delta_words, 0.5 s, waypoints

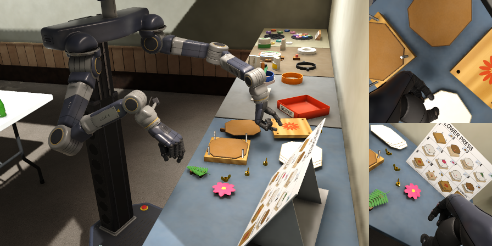R -72 655 1078, 0 100 0, 94 0 -34, 17, tips 14 24 124, 15 69 125, 7 43 74, -10 40 66, -21 39 60. L 357 699 1378, 77 60 -20, 58 -80 -15, 6, tips 15 -32 124, 16 -63 126, 6 -43 75, -10 -40 66, -21 -39 59. Base. Camera 1658, -2 44 90, 100 5 0

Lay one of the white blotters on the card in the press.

R right 0 open 1t500500500i500500500m500500500r500500500l500500500 L right 14 down 82 away 1 tipnear 1 cw 5 tipright 4 close 1t500500500i500500500m500500500r500500500l500500500 B500500500
